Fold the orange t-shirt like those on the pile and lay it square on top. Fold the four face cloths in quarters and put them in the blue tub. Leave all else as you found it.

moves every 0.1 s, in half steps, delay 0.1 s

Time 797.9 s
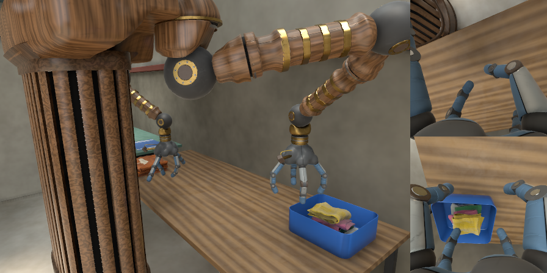C512 R586610486500600500516500599145t500418679i582500679m500582679r418500679e605481402 L449627589500600500414500551040t500529679i646500657m500470679r354500657e370491604

R458500500502532501500t500499500i502500500m500502500r498500500e501506507
R459500498502530501500t500494500i507500500m500507500r493500500
R462502497500528500500t500499500i501500500m500501500r499500500
R463502498500528500500t500493500i507500500m500506500r494500500
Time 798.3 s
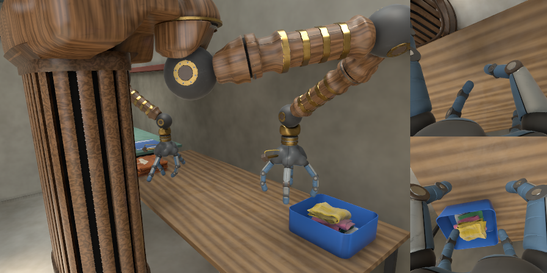C512 R577610486501600500539500592155t500413679i587500679m500587679r413500679e605482403 L449627589500600500414500551040t500529679i646500657m500470679r354500657e370491604

R467500499500526500500t500498500i501500500m500501500r499500500
R469500500499522502500t500493500i507500500m500507500r493500500
R471502499499520502500
R474502498500518500500e502504510
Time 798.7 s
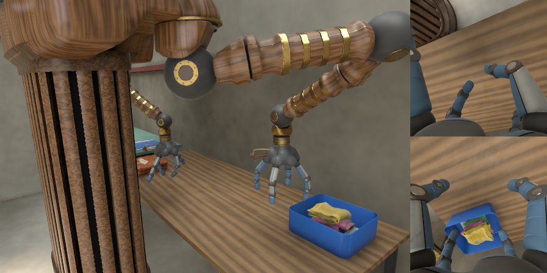C512 R570610486500600500555500583165t500407679i592500679m500592679r408500680e606485405 L449627589500600500414500551040t500529679i646500657m500470679r354500657e370491604

R479502497502514501500
R488500497
R495502497500502500500
hold
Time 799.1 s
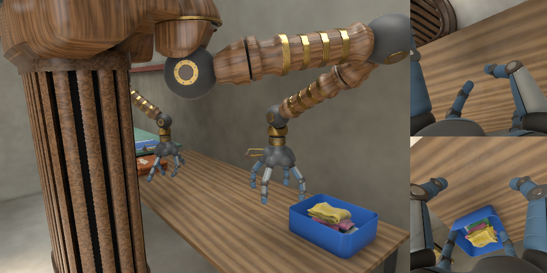C512 R566610486500600500562500578170t500405679i595500679m500595679r405500679e606486406 L449627589500600500414500551040t500529679i646500657m500470679r354500657e370491604

hold
L499498497t500503500m500497500
L498494495t500504500
L498490495t500505500m500495500
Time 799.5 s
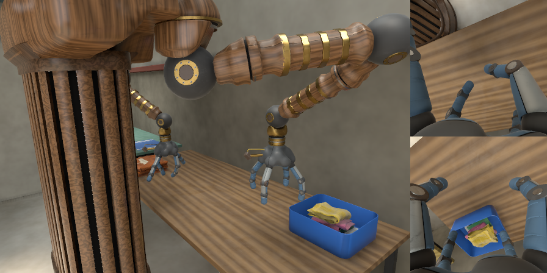C512 R566610486500600500562500578170t500405679i595500679m500595679r405500679e606486406 L449627589500600500414500551042t500531679i646500657m500469678r354500657e370491604

L498488495t500503500m500497500
L496488494t500505500m500495500
L496488494t500503500
R499500497 L496486494t500506500m500494500
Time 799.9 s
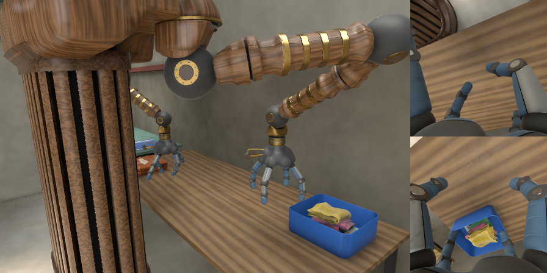C512 R566610486500600500562500578170t500405679i595500679m500595679r405500679e606486406 L448624588500600500414500551052t500536679i646500657m500464678r354500657e369489603

L497484492t500503500m500497500
L495484491t500506500m500494500
L495484493t500503500m500497500
L496484494t500506500m500494500
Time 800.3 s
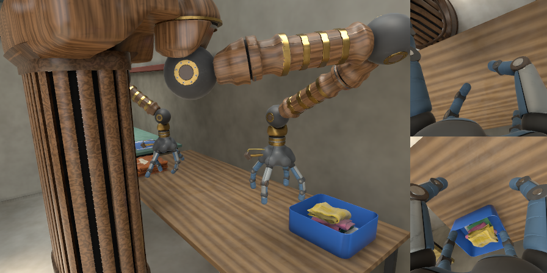C512 R566610486500600500562500578170t500405679i595500679m500595679r405500679e606486406 L448620586500600500414500551063t500542679i646500657m500459678r354500657e368486602

L497482492t500502500m500497500
L497482492t500506500m500493500
L497484492t500503500m500497500
L497486492t500506500m500493500
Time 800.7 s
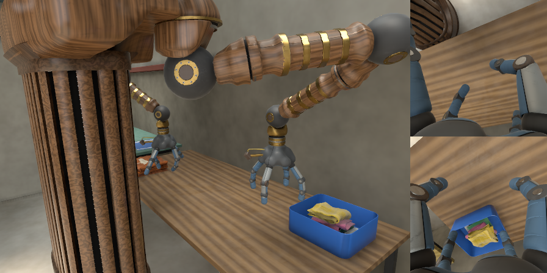C512 R566610486500600500562500578170t500405679i595500679m500595679r405500679e606486406 L447616585500600500414500551074t500547679i646500657m500454678r354500657e367483601

L497488492t500503500m500497500
L496488494t500506500m500494500
L496488494t500503500m500497500
L497490496t500506500m500494500
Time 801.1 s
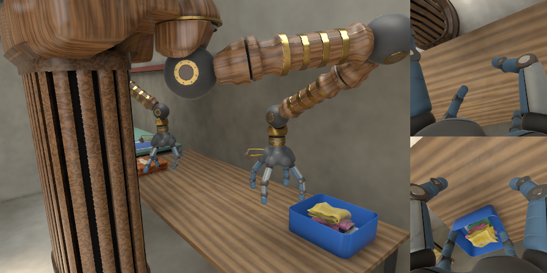C512 R566610486500600500562500578170t500405679i595500679m500595679r405500679e606486406 L447613584500600500414500551085t500552679i646500657m500448679r354500657e366480600

L497494496
Lm500496500
L499500497
L499500497
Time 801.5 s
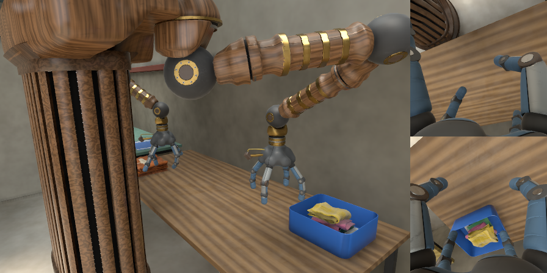C512 R566610486500600500562500578170t500405679i595500679m500595679r405500679e606486406 L447612584500600500414500551094t500557679i646500657m500443679r354500657e366479600

hold
hold
hold
hold
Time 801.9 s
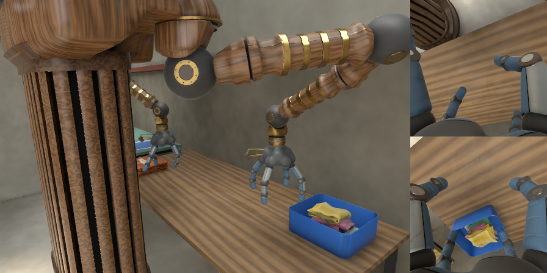C512 R566610486500600500562500578170t500405679i595500679m500595679r405500679e606486406 L447612584500600500414500551095t500557679i646500657m500443679r354500657e366479600

hold
hold
hold
hold
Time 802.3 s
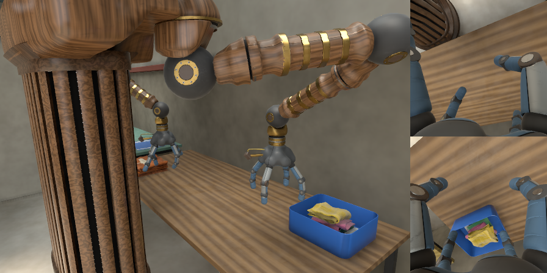C512 R566610486500600500562500578170t500405679i595500679m500595679r405500679e606486406 L447612584500600500414500551095t500557679i646500657m500443679r354500657e366479600

done
